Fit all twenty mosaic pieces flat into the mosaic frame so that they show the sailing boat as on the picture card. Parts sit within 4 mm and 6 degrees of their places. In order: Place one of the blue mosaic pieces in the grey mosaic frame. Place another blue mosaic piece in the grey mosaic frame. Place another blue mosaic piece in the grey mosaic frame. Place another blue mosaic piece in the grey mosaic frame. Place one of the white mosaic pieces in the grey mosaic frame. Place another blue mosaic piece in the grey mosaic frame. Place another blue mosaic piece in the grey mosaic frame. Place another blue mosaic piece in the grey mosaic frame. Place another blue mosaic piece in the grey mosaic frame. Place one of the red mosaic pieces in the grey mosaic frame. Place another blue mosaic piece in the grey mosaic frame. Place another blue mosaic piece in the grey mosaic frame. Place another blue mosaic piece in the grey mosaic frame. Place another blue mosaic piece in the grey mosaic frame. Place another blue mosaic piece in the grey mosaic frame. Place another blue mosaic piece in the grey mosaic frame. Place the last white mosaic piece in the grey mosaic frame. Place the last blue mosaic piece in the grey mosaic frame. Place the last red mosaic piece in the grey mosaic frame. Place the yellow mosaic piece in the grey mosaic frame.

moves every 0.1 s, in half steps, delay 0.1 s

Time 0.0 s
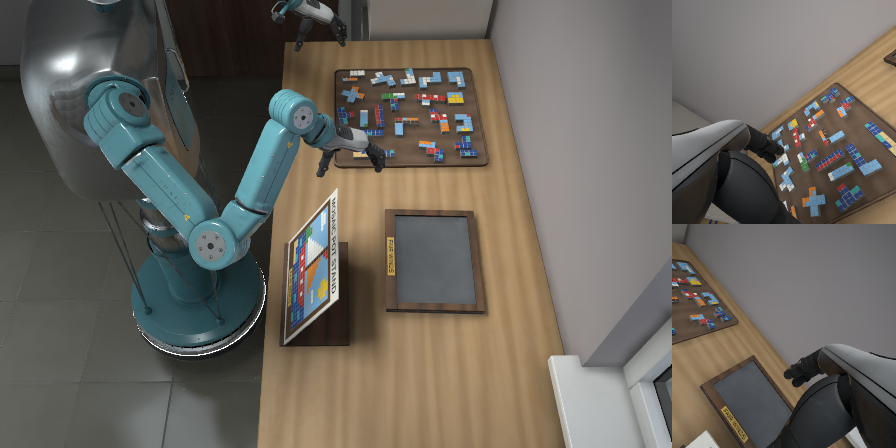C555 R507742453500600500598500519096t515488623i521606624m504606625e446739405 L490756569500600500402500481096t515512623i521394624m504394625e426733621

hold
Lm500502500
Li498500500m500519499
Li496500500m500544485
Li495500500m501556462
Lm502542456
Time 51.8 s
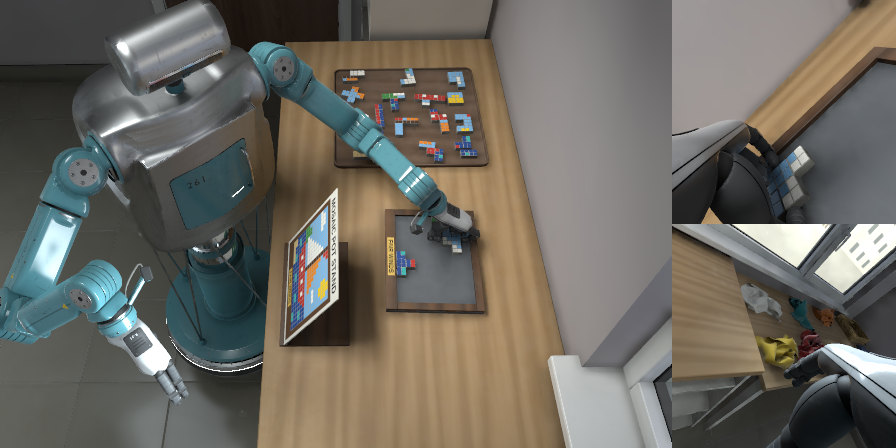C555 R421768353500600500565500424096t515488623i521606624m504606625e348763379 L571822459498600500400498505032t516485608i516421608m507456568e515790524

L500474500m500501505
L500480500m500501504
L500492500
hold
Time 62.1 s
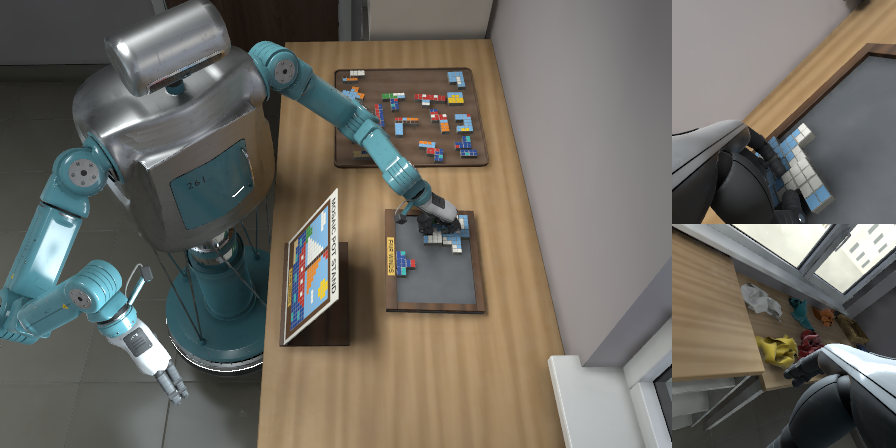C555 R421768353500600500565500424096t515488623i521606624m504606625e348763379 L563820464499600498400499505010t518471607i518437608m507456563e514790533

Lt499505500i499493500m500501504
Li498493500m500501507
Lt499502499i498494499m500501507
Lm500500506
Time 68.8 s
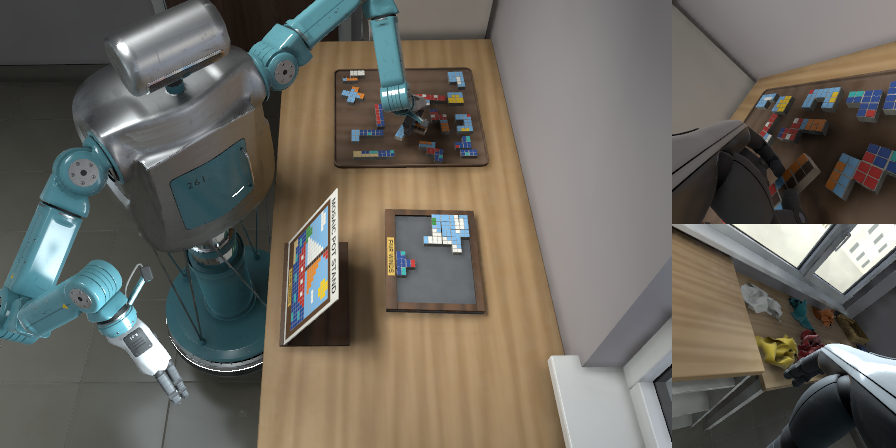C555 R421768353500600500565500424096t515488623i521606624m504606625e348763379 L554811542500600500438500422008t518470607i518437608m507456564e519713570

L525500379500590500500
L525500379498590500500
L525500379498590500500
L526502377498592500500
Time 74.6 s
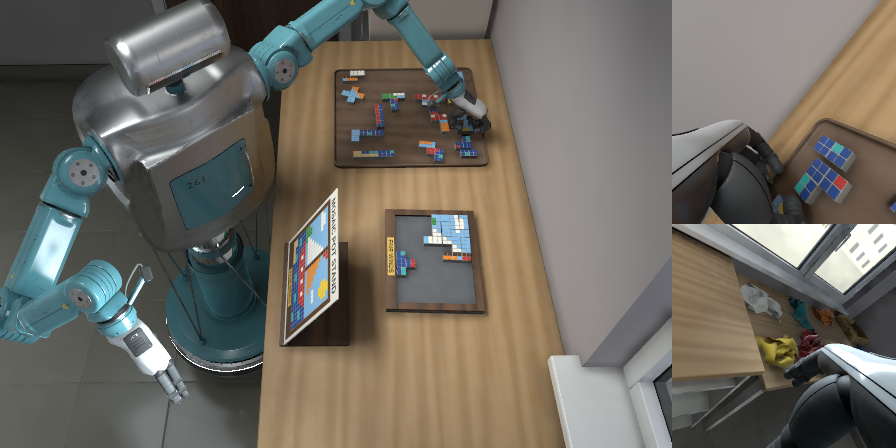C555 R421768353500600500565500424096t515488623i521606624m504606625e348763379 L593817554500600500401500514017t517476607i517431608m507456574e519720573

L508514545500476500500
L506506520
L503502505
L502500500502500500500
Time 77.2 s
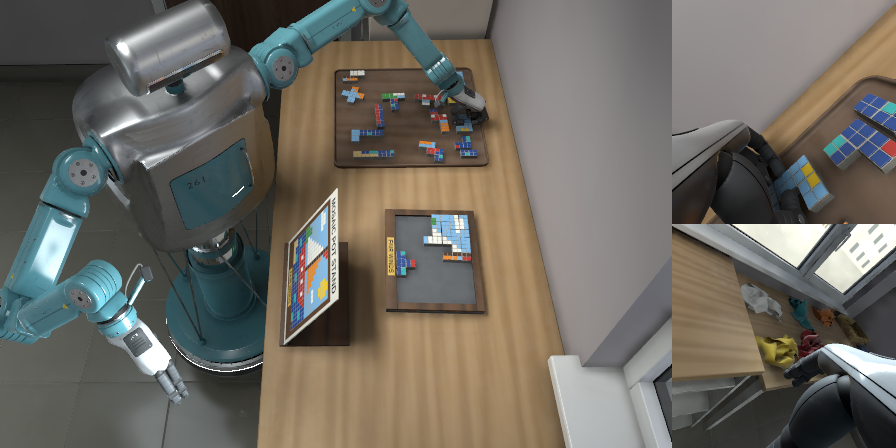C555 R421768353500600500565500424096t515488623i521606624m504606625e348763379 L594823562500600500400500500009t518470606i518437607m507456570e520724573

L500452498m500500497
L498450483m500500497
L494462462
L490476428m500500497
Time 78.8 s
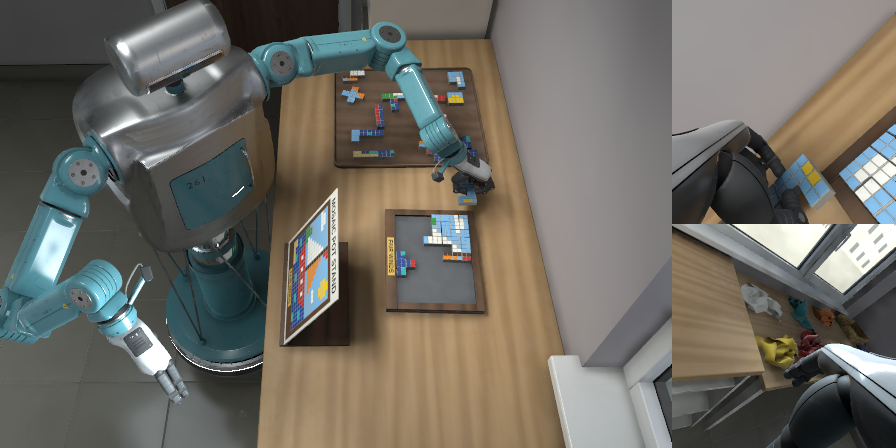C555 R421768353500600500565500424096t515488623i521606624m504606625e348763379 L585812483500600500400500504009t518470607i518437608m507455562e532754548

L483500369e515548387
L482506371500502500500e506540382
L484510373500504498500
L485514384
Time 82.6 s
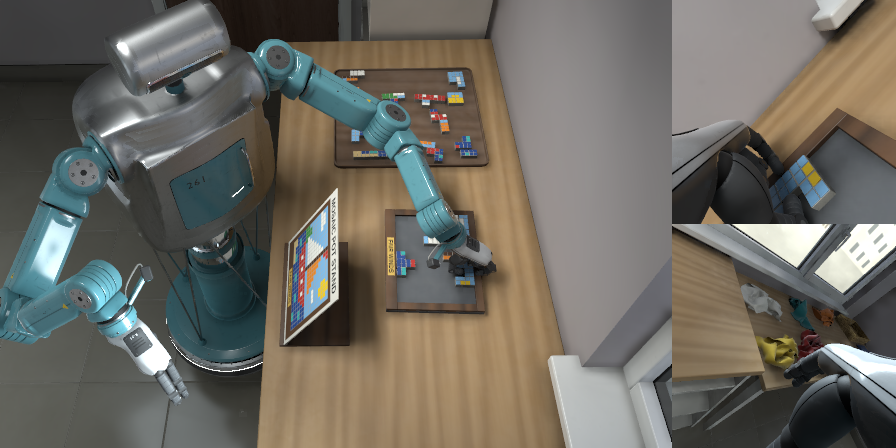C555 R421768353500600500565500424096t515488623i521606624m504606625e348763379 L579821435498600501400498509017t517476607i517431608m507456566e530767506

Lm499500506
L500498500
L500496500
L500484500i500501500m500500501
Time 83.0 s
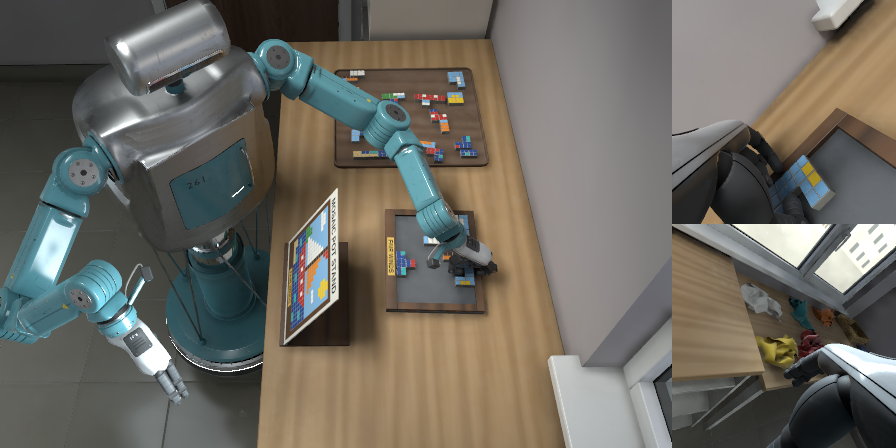C555 R421768353500600500565500424096t515488623i521606624m504606625e348763379 L579821436498600501400498509018t517475607i517429608m506457573e530767506

L499476504i500502500
L494474517500498500500
L488478536
L476486568498498498500e515492579
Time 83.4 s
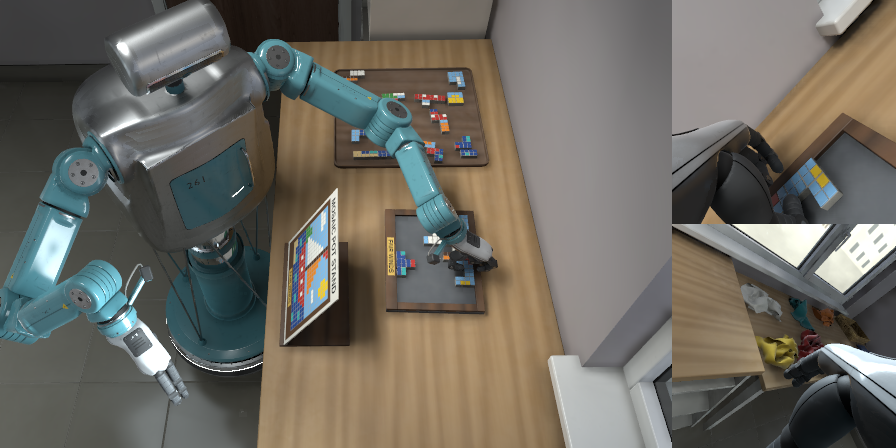C555 R421768353500600500565500424096t515488623i521606624m504606625e348763379 L578816438498600501400498508017t517475607i517430608m506457574e532766511

L466490597498496498500
L459496616
L456500623500496500500
L455500625
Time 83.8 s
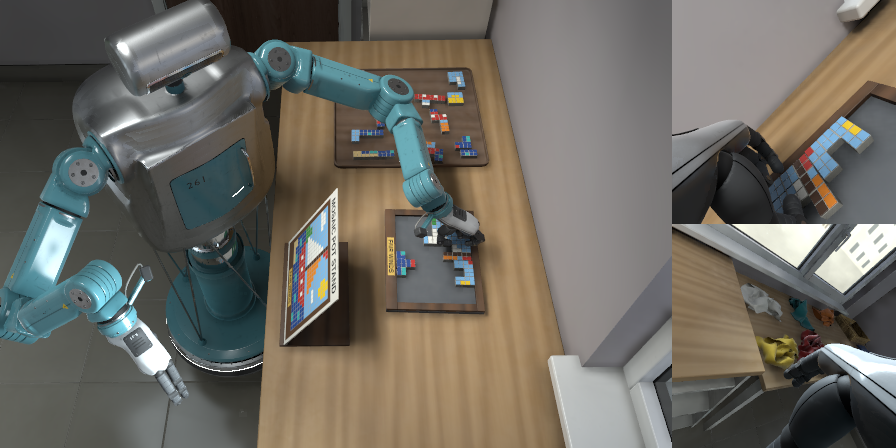C555 R421768353500600500565500424096t515488623i521606624m504606625e348763379 L571815458500600500400500506017t517475607i517431608m506457574e533762536

L455500625500496500500
L455500625
L455500625502496502500
L455500627502496502500
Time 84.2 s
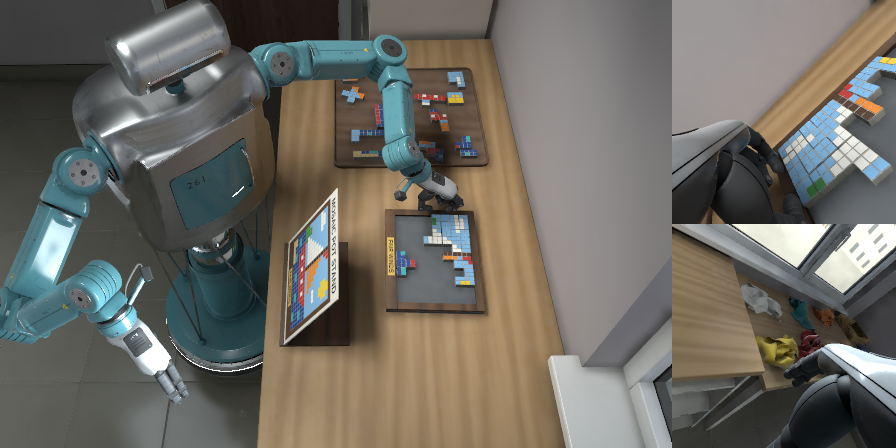C555 R421768353500600500565500424096t515488623i521606624m504606625e347763379 L562815485501600499400501504017t517475607i517431608m506457574e529747560

L457500628
L457500626502496502500e459374556
L455500625e452384540
L455500625500496502500e448392529
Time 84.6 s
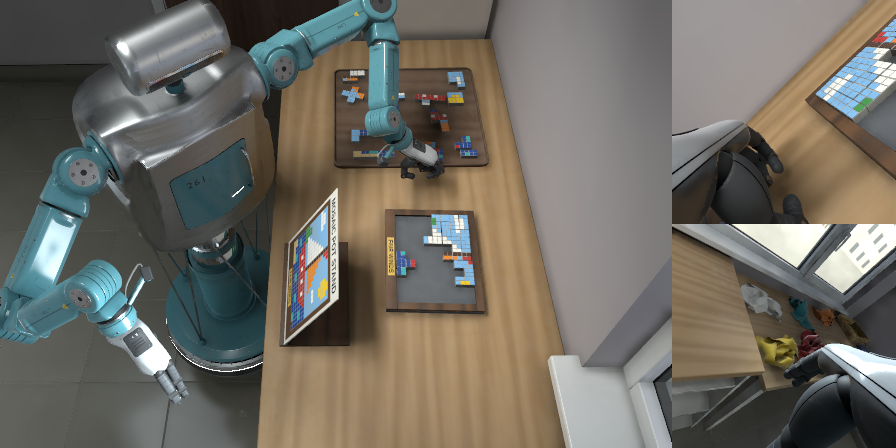C555 R421768353500600500565500424096t515488623i521606624m504606625e348763379 L553815511501600500400501501017t517475607i517431608m506457574e520722572

L455500625500496500500e446406523
L455500625500496500500
L455502625
L457506626502496502500
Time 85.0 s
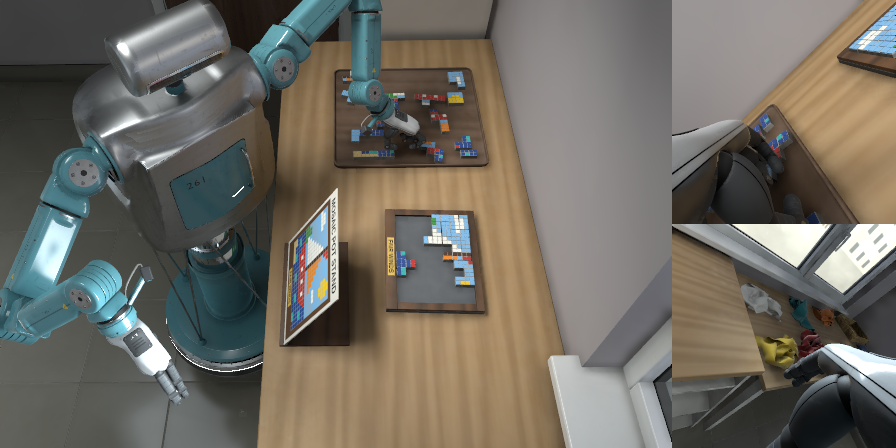C555 R421768353500600500565500424096t515488623i521606624m504606625e348763379 L543815538501600500400501499017t517475607i517431608m506457574e508705577

L458510624
L460518614502496500500
L463522598
L474520570500498500500
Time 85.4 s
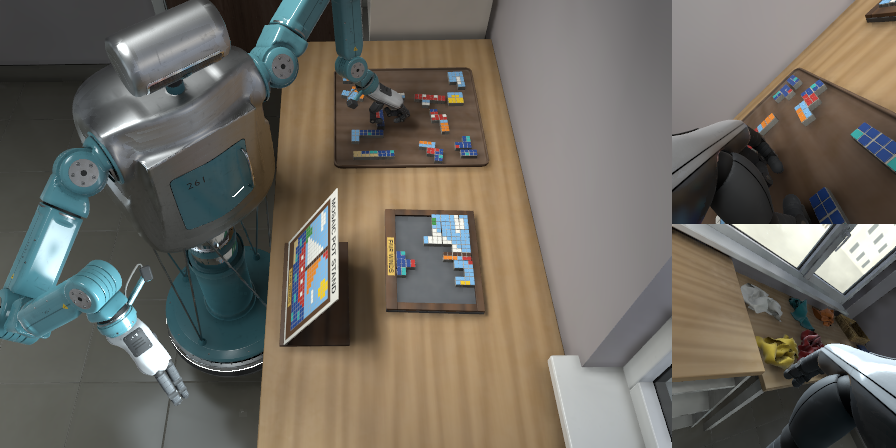C555 R421768353500600500565500424096t515488623i521606624m504606625e348763379 L534817562501600500400501496017t517475607i517431608m506457574e496702584

L484514544
L494508519
hold
L500500500
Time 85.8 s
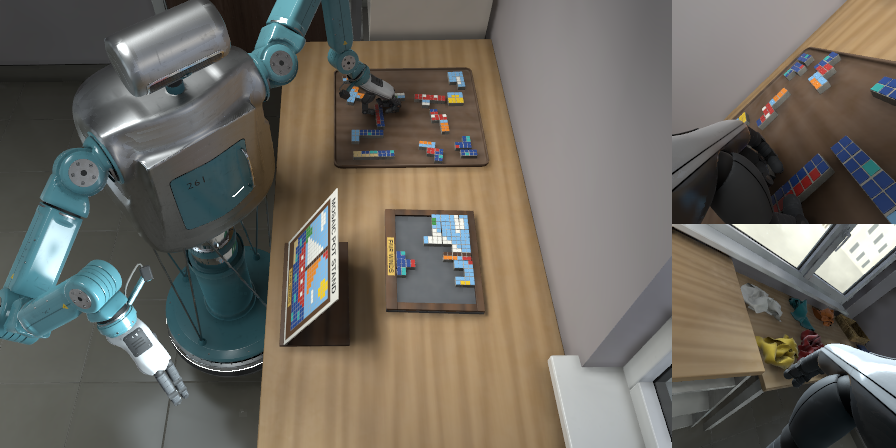C555 R421768353500600500565500424096t515488623i521606624m504606625e348763379 L531820570501600500400501496017t517475607i517431608m506457574e492704586

L500500500
hold
L500502500
L500508500500498502500
L500514500
L500518500
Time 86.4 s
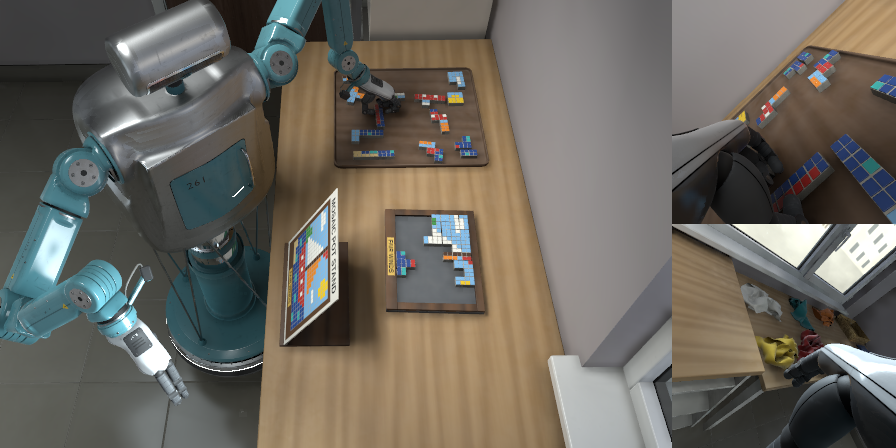C555 R421768353500600500565500424096t515488623i521606624m504606625e348763379 L531821570500600500400500495017t517475607i517431608m506457574e494705586

L500514500
L500506500
hold
hold
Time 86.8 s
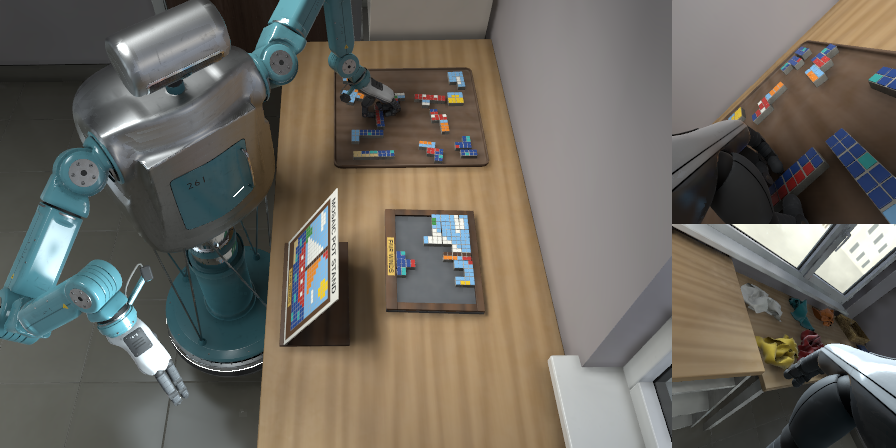C555 R421768353500600500565500424096t515488623i521606624m504606625e348763379 L531823570500600500400500495017t517475607i517431608m506457574e495706586

Lt500496500i500505500
hold
Li501505500
Lt500498500i501505500
Lt500498500i501505500
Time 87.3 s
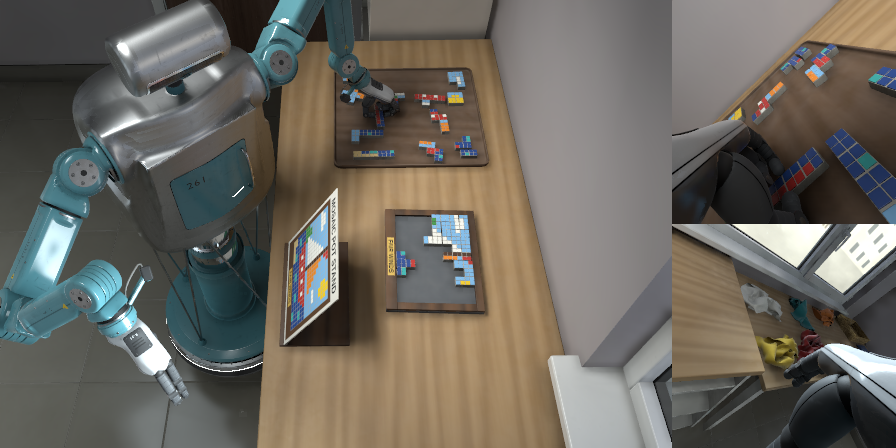C555 R421768353500600500565500424096t515488623i521606624m504606625e348763379 L531823570500600500400500495011t518472607i518435608m506457574e495706586

Lt500502500i500501500
Lt500499498i500502498m500500499
Lt500495497i500505497m500500497
Lt500492497i501507496
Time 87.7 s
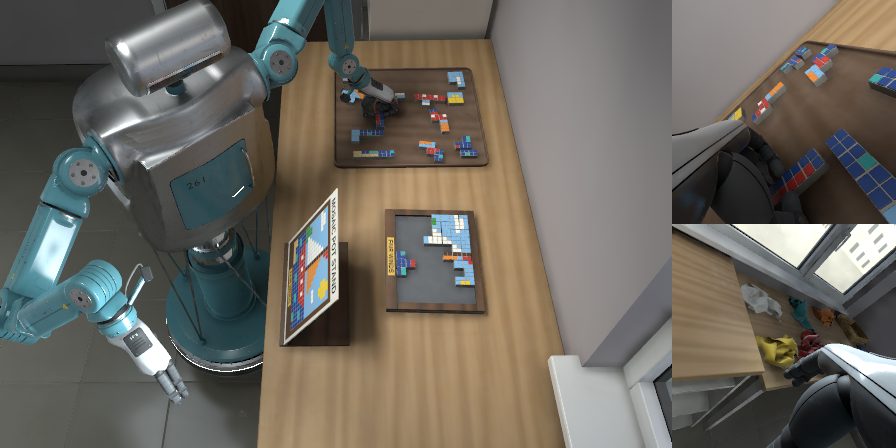C555 R421768353500600500565500424096t515488623i521606624m504606625e348763379 L531823570500600500400500495010t517472606i518437607m506457573e495706586

Lm500500497
Lt501492497i502509496m500500497
L500498500m500500497
L500484500m500500497e499484494
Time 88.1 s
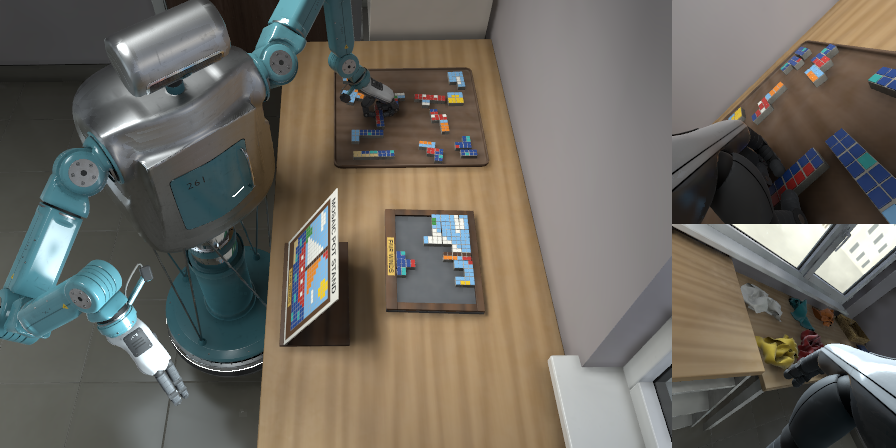C555 R421768353500600500565500424096t515488623i521606624m504606625e348763379 L531823570500600500400500495009t518470606i518437608m506457569e494706586

L500460500m500500497
L502450492500508500500
L502456480500520500500m500500497
L506470456500542500500
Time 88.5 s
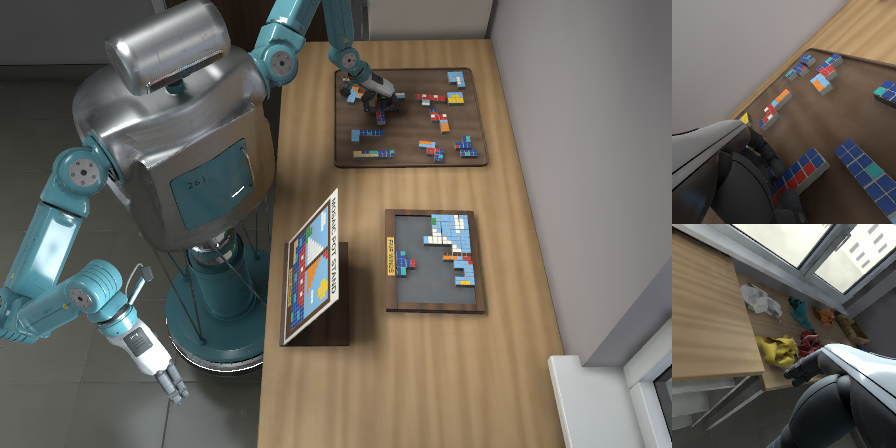C555 R421768353500600500565500424096t515488623i521606624m504606625e348763379 L531815569500600500400500499008t518470607i518437608m506457566e490698584

L510480428500564500500
L513488409500578500500m500499498
L512496400500582500500
L511500396498584500500
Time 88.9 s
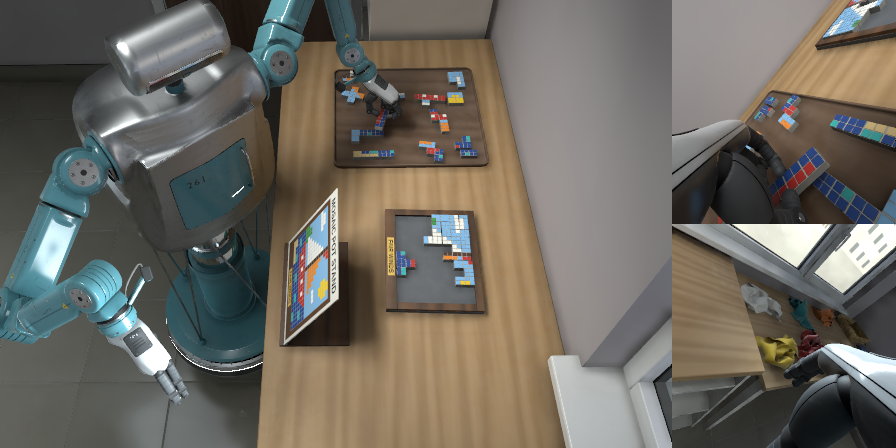C555 R421768353500600500565500424096t515488623i521606624m504606625e348763379 L533811554500600501410499545009t518470607i518437608m506456563e489700585

L514500392498584500500
L514500394500584500500e519576523
L514500394500584500500e533588516
L516498395500582500500e553588500
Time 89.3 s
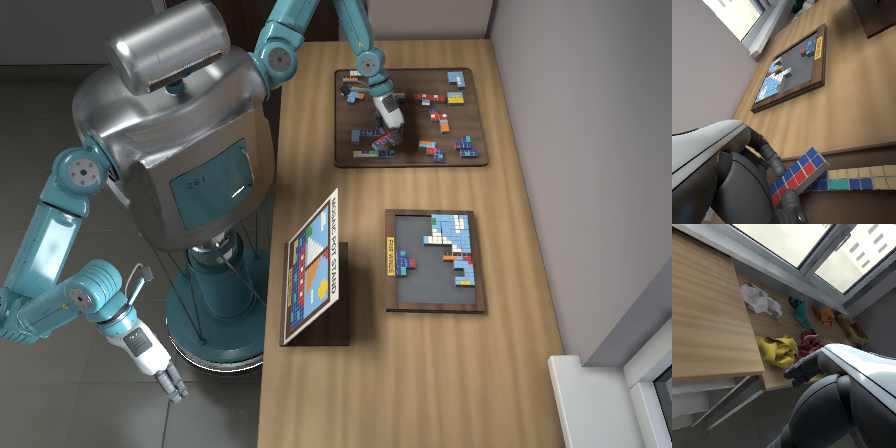C555 R421768353500600500565500424096t515488623i521606624m504606625e348763379 L536812531500600501453499588009t518470607i518437608m506456563e494714589

L514498392498584502500
L512500392500584502500
L512500392500582500500
L512500394500582500500
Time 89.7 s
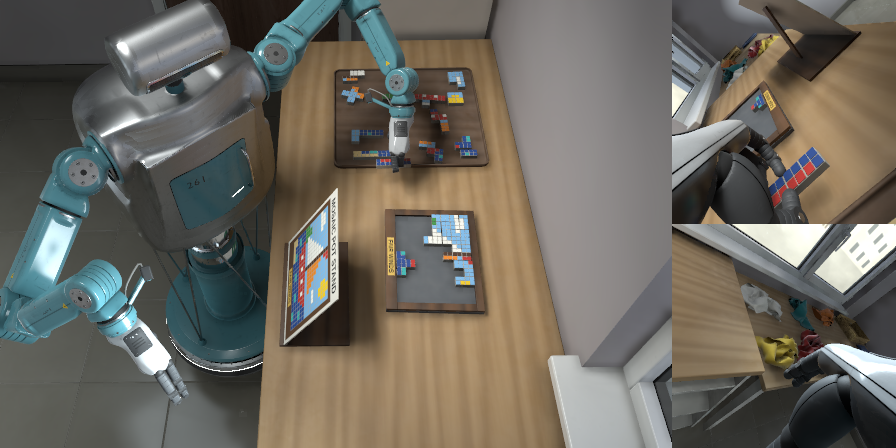C555 R421768353500600500565500424096t515488623i521606624m504606625e348763379 L539812509500600501513499599009t518470607i518437608m506456563e513729580

L512500394500582500500
L512500394500584500500
L512500394500584500500
L512502394500582500500
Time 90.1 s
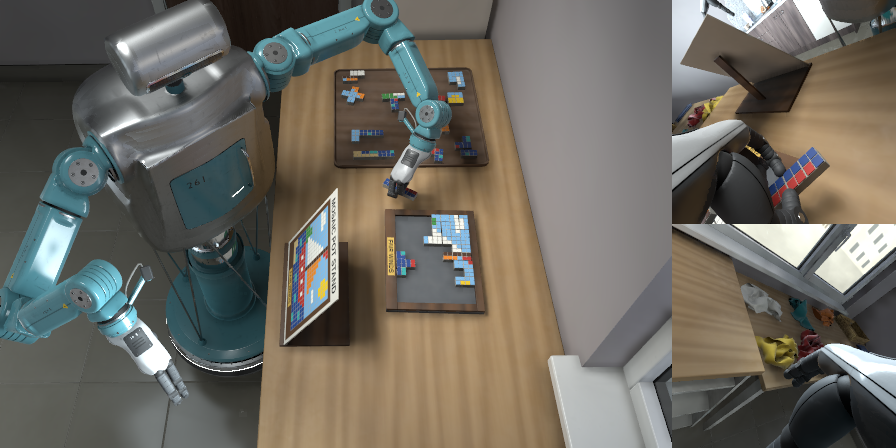C555 R421768353500600500565500424096t515488623i521606624m504606625e348763379 L542812486500600500568500574009t518470607i518437608m506456563e532740557

L512506394500582500500e551532337
L512512400500582500500
L512516410500578498500
L508520430502564498500
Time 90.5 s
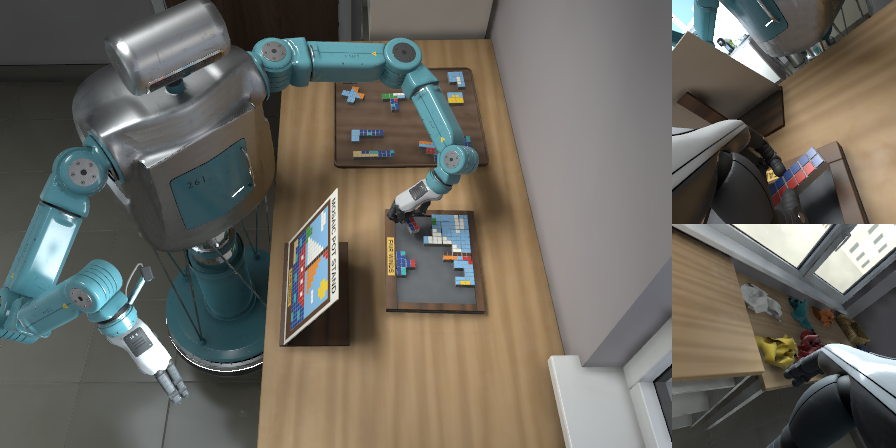C555 R421768353500600500565500424096t515488623i521606624m504606625e348763379 L545813465499600499597501523009t518470607i518437608m506456563e539746522

L504516454502544498500
L501510476500526498500
hold
hold
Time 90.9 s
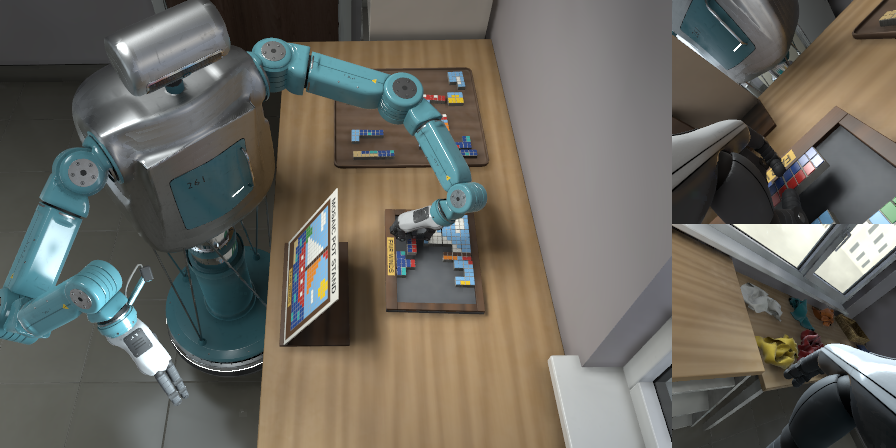C555 R421768353500600500565500424096t515488623i521606624m504606625e348763379 L545816456499600500600501494009t518470607i518437608m506456563e537748509

L500500500
hold
hold
L500504498501498496500
L499506496501498494500
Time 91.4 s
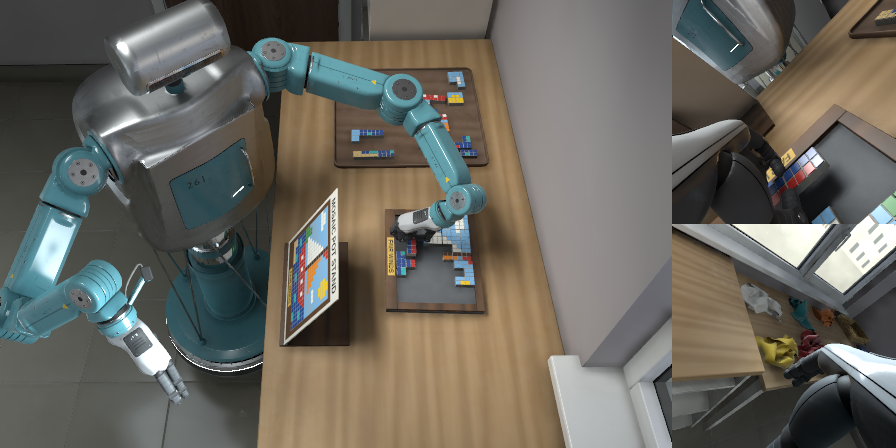C555 R421768353500600500565500424096t515488623i521606624m504606625e347763379 L546816456500600500600500494009t518470607i518437608m506456563e537748509

L498506498
L500506500500500498500
L500510500
L500510500
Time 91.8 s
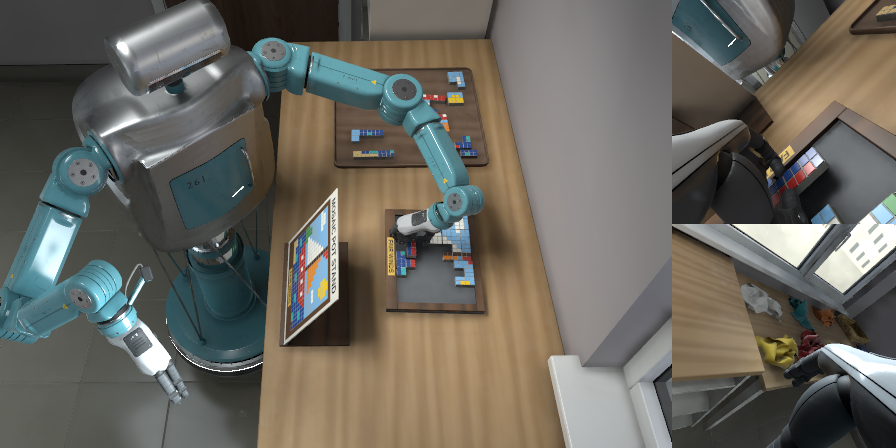C555 R421768353500600500565500424096t515488623i521606624m504606625e347763379 L546818456503600501600497495009t518470607i518437608m506456563e537749509

L498510498
L498510498
L498510498
L500506500
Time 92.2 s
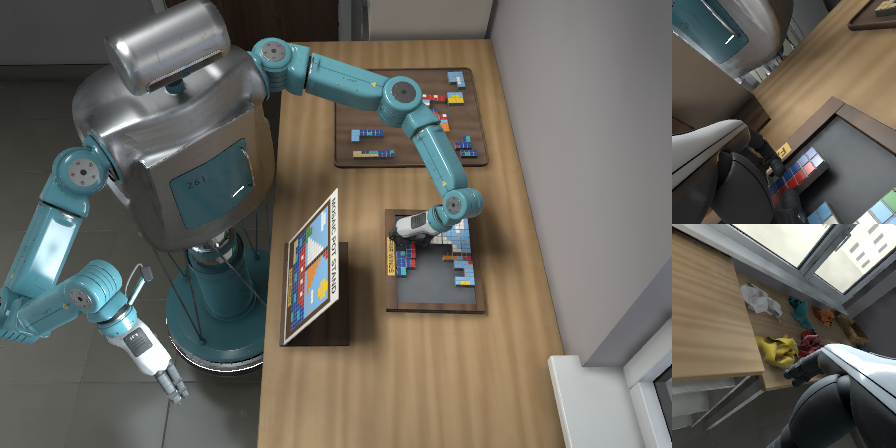C555 R421768353500600500565500424096t515488623i521606624m504606625e347763379 L545820455503600501600497494009t518470607i518437608m506456563e537750508

L500502500
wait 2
L500500500t500496498i501505498
L500502500t500500501i500501500
Lt500501500i500499500
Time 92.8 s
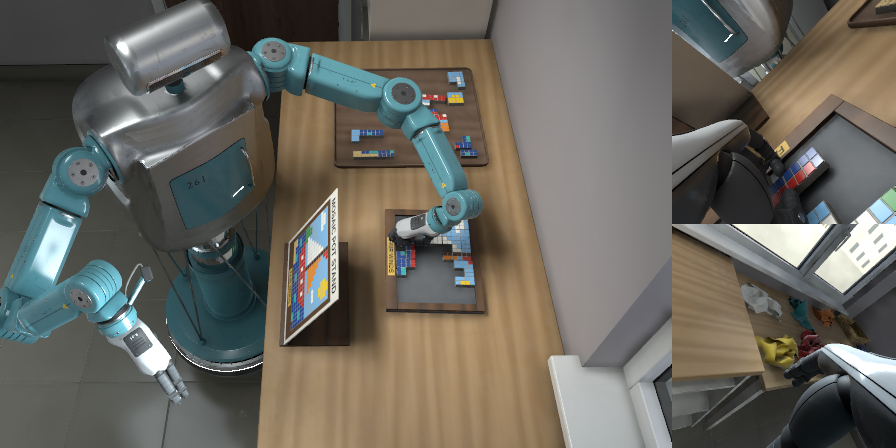C555 R421768353500600500565500424096t515488623i521606624m504606625e347763379 L545821455503600501600497494009t518470607i519437608m506456563e537750508

Lt500502500i500498500
Lt500503501i500497500
Lt500503500i500497500
Lt499504500i499496500m500501504
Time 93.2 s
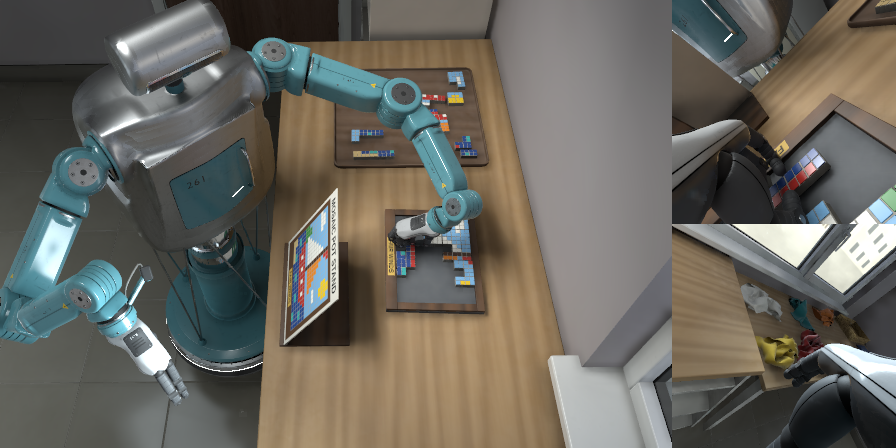C555 R421768353500600500565500424096t515488623i521606624m504606625e347763379 L545821455503600501600497495013t518473607i519435608m506456563e537750508

Lt499502499m500502507
Lm500501509
hold
Li499499500m500499505
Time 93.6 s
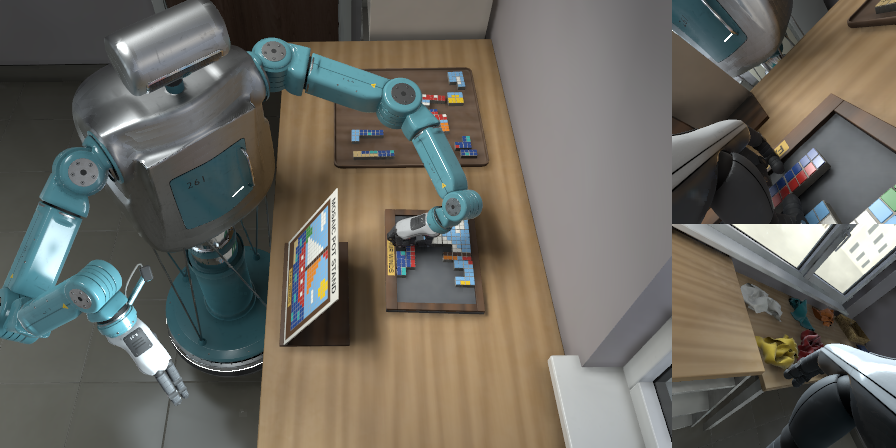C555 R421768353500600500565500424096t515488623i521606624m504606625e347763379 L545821455503600501600497495016t517475607i518431608m506457570e537750508

L500496500
L500490500
L500480500
L500474508500492500500
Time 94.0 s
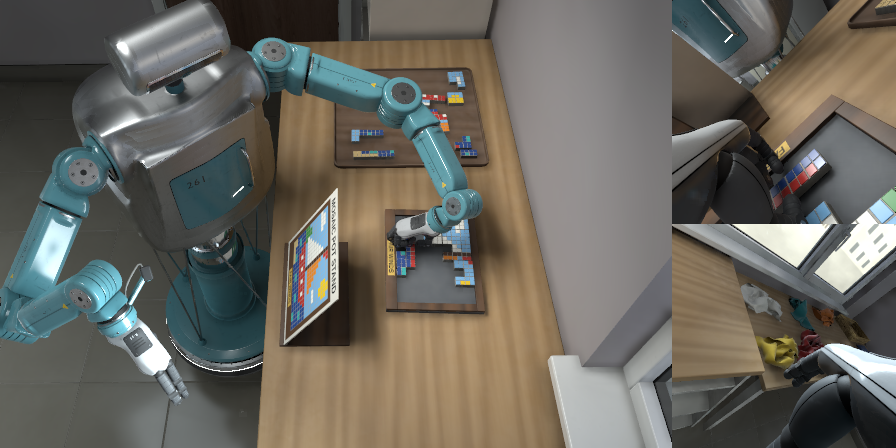C555 R421768353500600500565500424096t515488623i521606624m504606625e347763379 L545819455503600501600497494017t517475607i517431608m506456574e537749508

L499478522500480502500
L501486549499460504500
L500490582499436504500
L498494606498422502500
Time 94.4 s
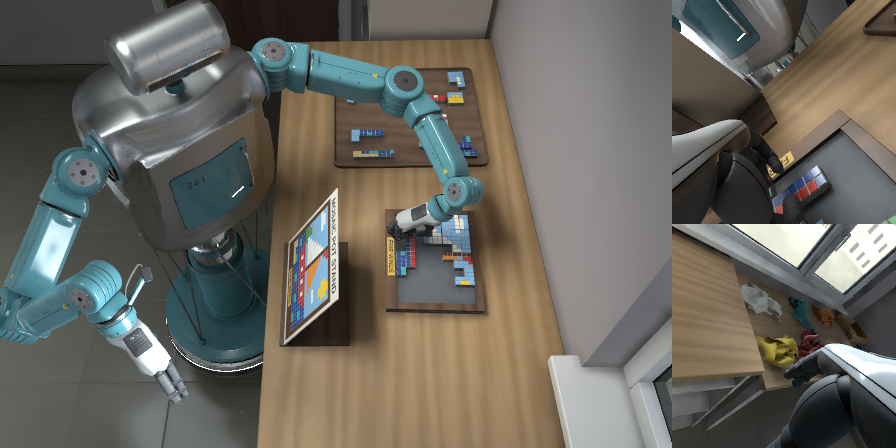C555 R421768353500600500565500424096t515488623i521606624m504606625e347763379 L545815462502600501599498516017t517475607i517431608m506456574e539746526

L498496616498416502500
L497500620497416503500
L497500622497416503500
L497500622500416502500
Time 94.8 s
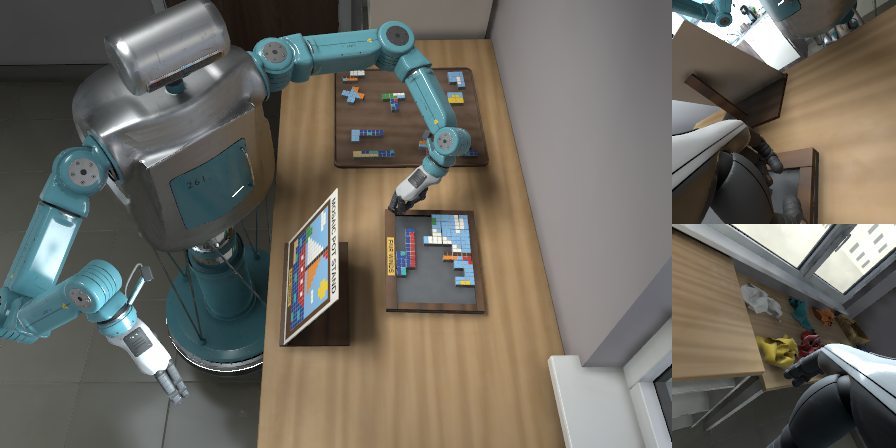C555 R421768353500600500565500424096t515488623i521606624m504606625e347763379 L545815487501600500572499569017t517475607i517431608m506456574e529739561

L497498620500418500500e414448618
L497500620500418500500e406446600
L497500620498416500500e401448584
L499500623500416500500
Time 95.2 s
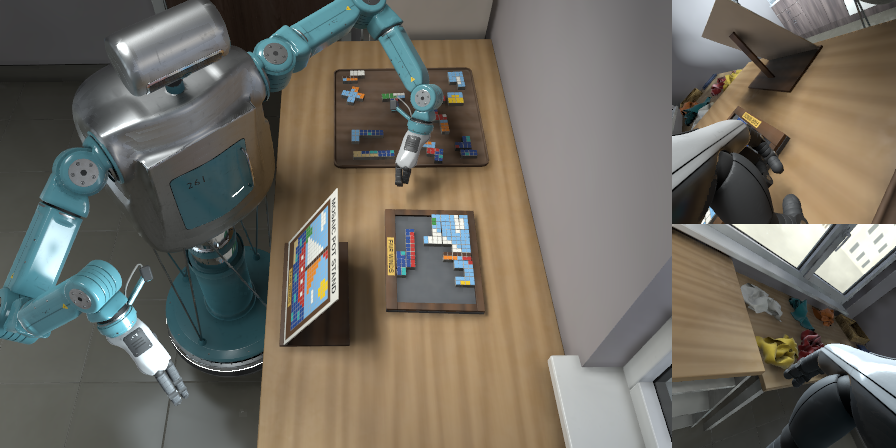C555 R421768353500600500565500424096t515488623i521606624m504606625e348763379 L544815512500600500519500598017t517475607i517431608m506456574e510727583

L499498621500418500500
L497500620500418500500
L498500618500418500500
L497500620500418500500
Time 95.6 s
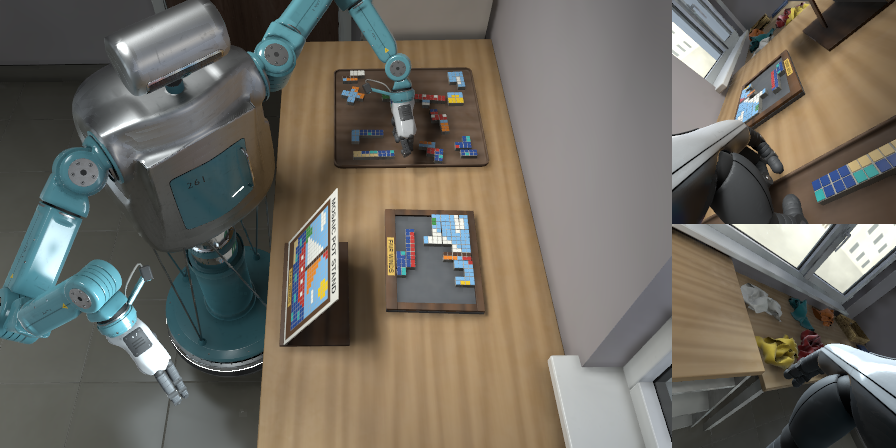C555 R421768353500600500565500424096t515488623i521606624m504606625e348763379 L544814538500600500459500591017t517475607i517431608m506456574e491717591

L497500620500418500500
L497504620500418500500
L499508621502418500500
L499514615502418500500
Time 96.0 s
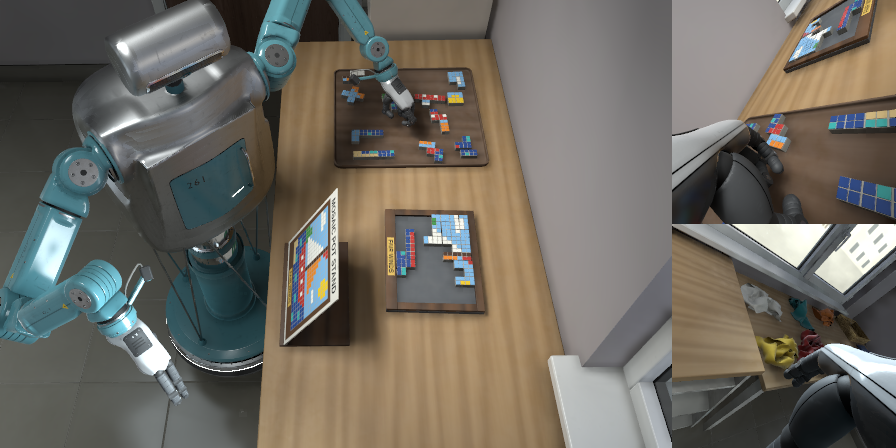C555 R421768353500600500565500424096t515488623i521606624m504606625e348763379 L543815563500600499414500551017t517475607i517431608m506456574e480712593

L499520602502422500500e508484494
L498522580500436500500e520492492
L501518551500456498500e522498493
L500510527502476498500e515500495
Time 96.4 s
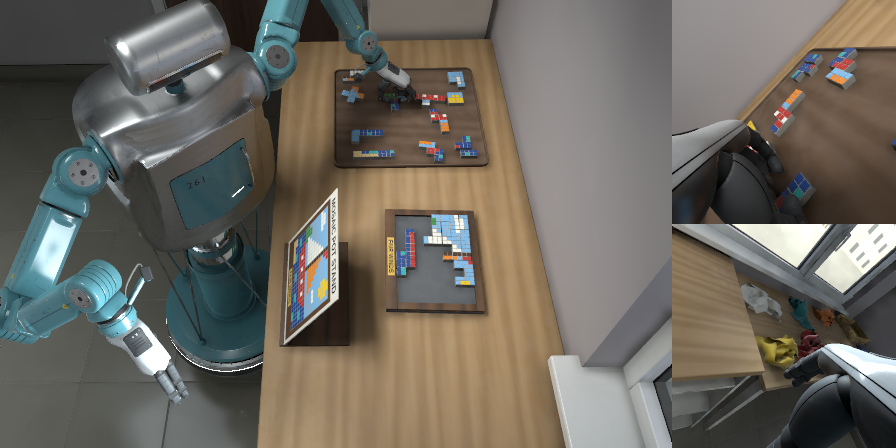C555 R421768353500600500565500424096t515488623i521606624m504606625e348763379 L543819583500600499400500502017t517475607i517431608m506456574e482710592

L500504510502490500500
hold
L500502498
hold
